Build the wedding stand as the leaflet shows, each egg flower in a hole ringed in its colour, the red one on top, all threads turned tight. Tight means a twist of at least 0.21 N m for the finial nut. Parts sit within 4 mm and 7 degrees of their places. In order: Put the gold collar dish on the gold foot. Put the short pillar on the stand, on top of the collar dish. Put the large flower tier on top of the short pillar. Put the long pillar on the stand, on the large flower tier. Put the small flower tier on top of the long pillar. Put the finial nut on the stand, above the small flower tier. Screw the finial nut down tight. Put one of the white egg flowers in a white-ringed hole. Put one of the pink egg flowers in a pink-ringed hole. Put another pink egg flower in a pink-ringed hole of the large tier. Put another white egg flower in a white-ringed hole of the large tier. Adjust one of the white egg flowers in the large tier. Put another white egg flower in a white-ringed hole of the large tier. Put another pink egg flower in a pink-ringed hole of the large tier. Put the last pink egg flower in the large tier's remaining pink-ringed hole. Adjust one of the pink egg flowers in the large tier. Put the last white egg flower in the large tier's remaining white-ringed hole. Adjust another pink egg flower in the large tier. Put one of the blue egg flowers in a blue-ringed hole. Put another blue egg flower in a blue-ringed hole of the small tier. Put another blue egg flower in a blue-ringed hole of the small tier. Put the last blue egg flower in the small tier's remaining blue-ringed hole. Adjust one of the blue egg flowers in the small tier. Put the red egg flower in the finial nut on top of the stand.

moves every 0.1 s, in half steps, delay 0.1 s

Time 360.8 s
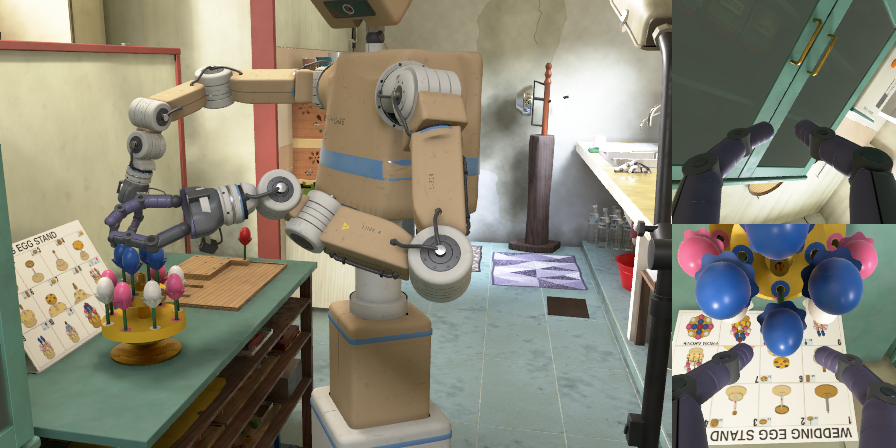C514 R371598645468595503477495403049t500467646i500533647e426512681 L422558485406514468534552422016t500516646i500484647e538572486

R569450496
R597490493e508486526
R604514493e504492512
R590522495e501498503
R569520496e498502493
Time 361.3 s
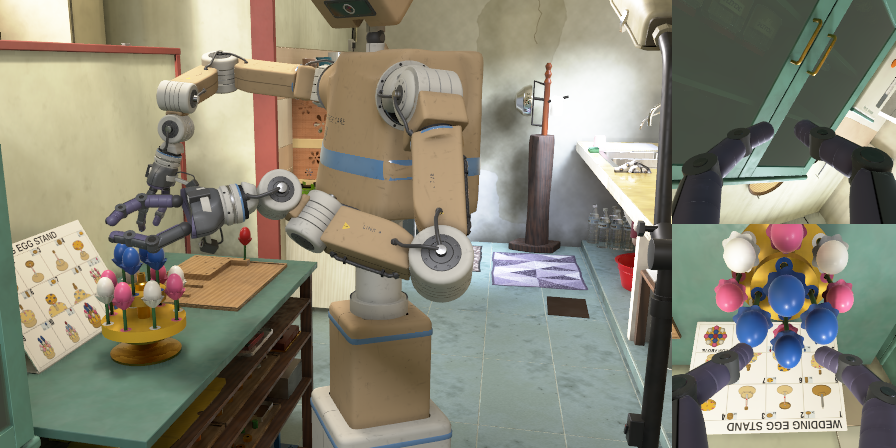C514 R393594643467594503477495403049t500467646i500533647e428506687 L422558485406513468534552422016t500516646i500484647e538572486

R546514496e498498493
R522506499501500498500
hold
hold
R506500525
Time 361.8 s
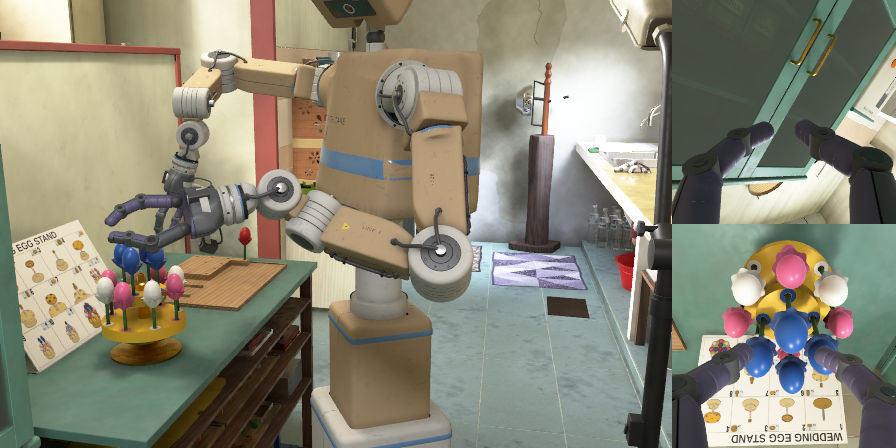C514 R399596643468595504477496403049t500467646i500533647e428506686 L422559485406514468534552422016t500516646i500484647e538572486

R507506553
R506516582502498501500
R501526602
R489536606502498501500
R477546606503498499500
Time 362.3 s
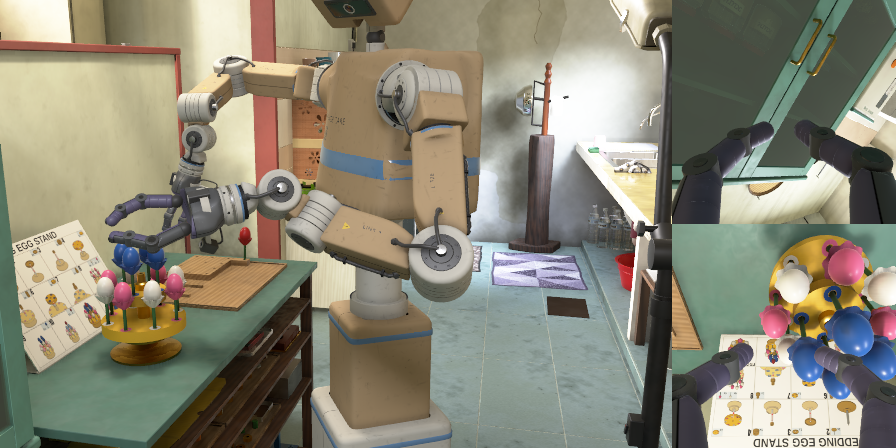C514 R398602664468595505478497403049t500467646i500533647e436511705 L422558485406514468534552422016t500516646i500484647e538572486

R461554601502496501500e532524549
R451558589e519524525 Le496502501
R439562581503498503500
R432564574504498501500
R431562565e487548477
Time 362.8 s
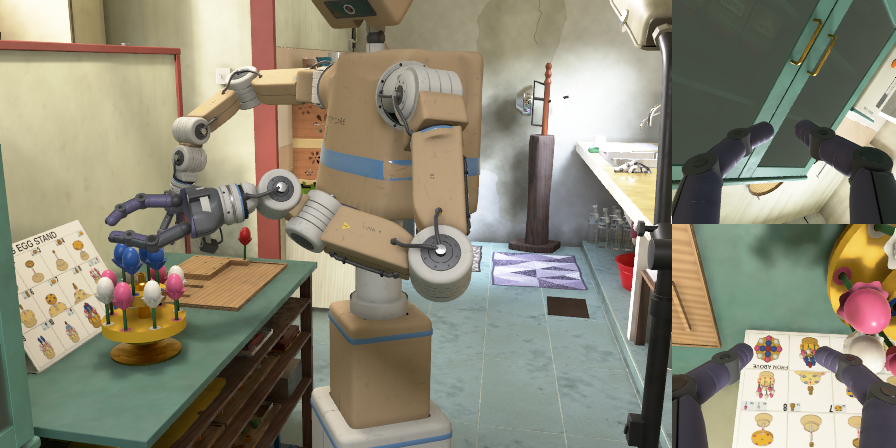C514 R384620688469595506480500402049t500467646i500533647e440519711 L422558486406514468534552422016t500516646i500484647e537572486

R439556555501498503500
R456542542
R471524524501498503500
R486510510
R498500499
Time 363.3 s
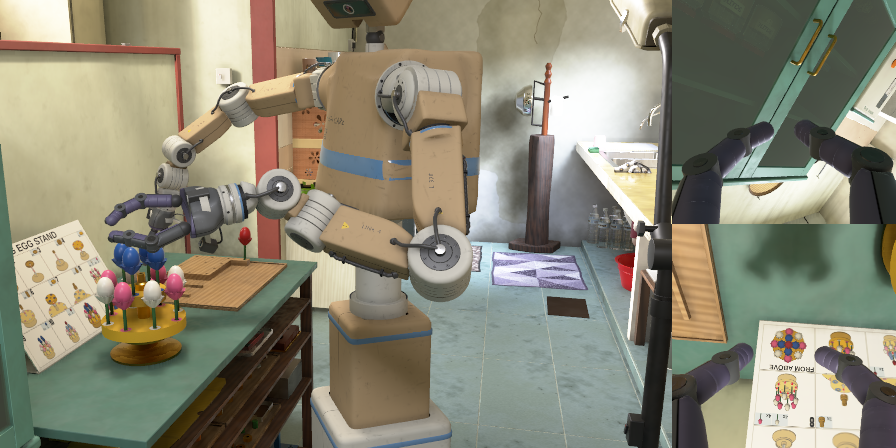C514 R372630699468595507482501402049t500467646i500533647e437528705 L422558486406514468534552422016t500516646i500484647e538572486

hold
R501496496499500502500
hold
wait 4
R505498498
hold
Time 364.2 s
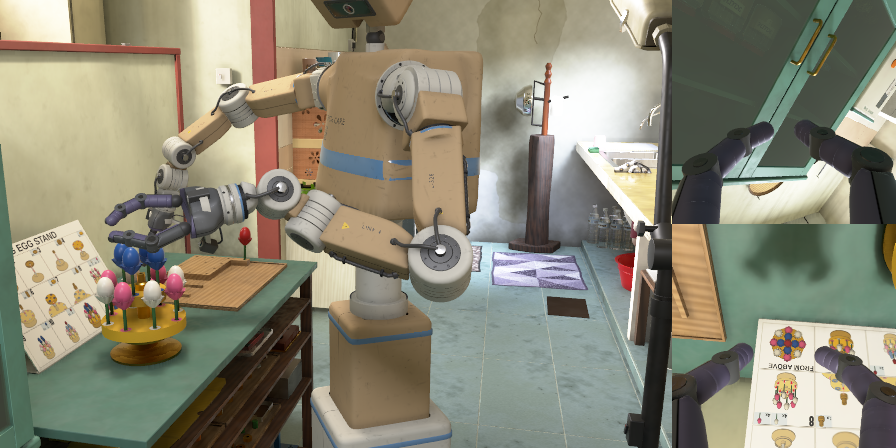C514 R372630699468594506482500402049t500467646i500533647e437528705 L422558486406514468534552422016t500516646i500484647e538572486

hold
hold
B500498498
B499492495
B497483490
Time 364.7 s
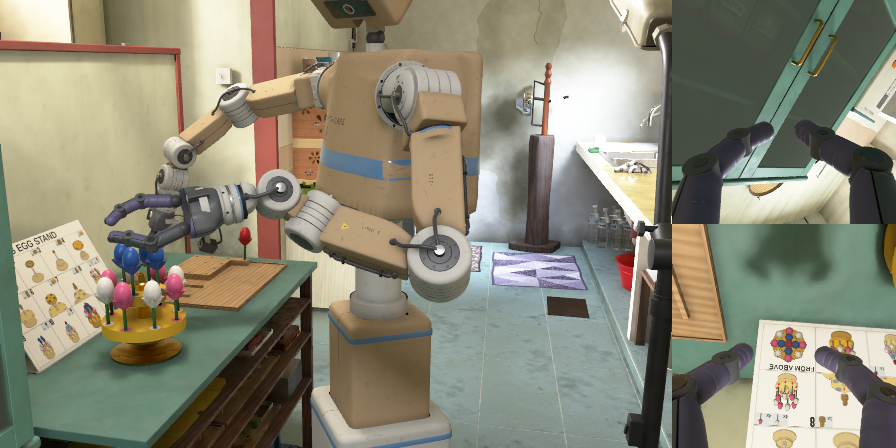C514 R373630700468594507481501402049t500467646i500533647e437528707 L421559487406514469534552422016t500516646i500484647e536572487

B495474484
B493466479
B492459474
B490453471
B489447468
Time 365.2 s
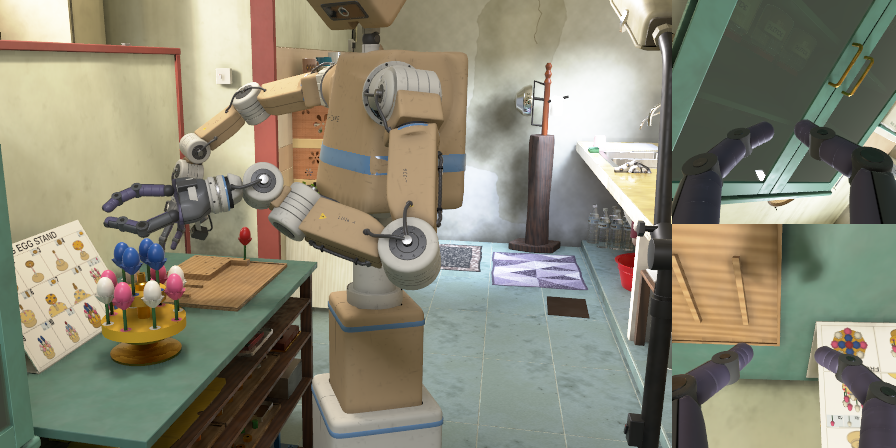C514 R380630733468594509473500404049t500467646i500533647e445528734 L410559516404514477527552419016t500516646i500484647e526573507

B488445466
R502496501 B487442464
B487441463
B488443465
B488444465
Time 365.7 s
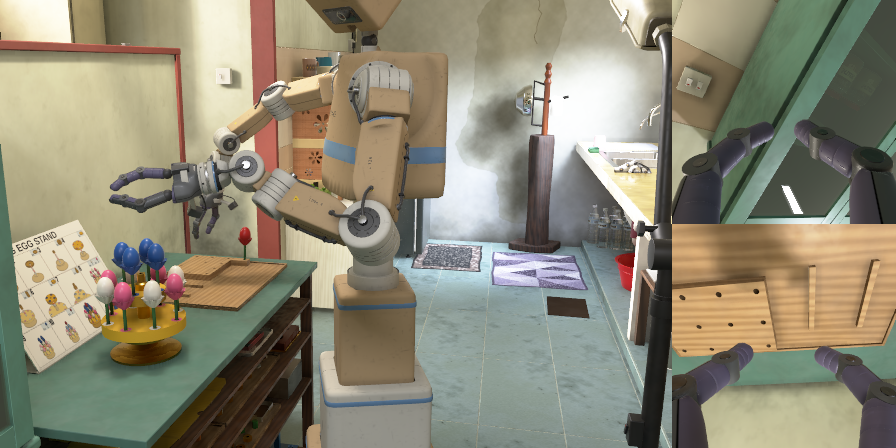C514 R398630782470594513460500408049t500467646i500533647e462528775 L399558564401514490516552416016t500516646i500484647e512572538

B489449468
B491455472
B492461476
B494468480
B495476486
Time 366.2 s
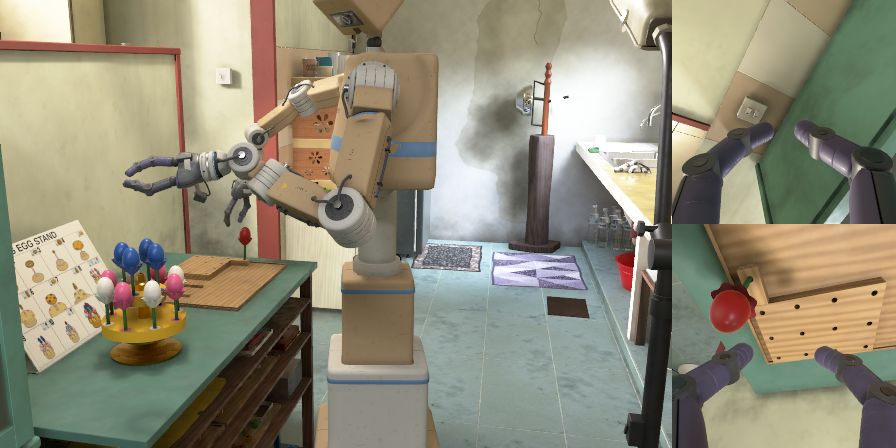C514 R415630818471594516451500413049t500467646i500533647e479528803 L394558600401514500507552415016t500516646i500484647e504572563

B497486492
B499494496
hold
hold
hold
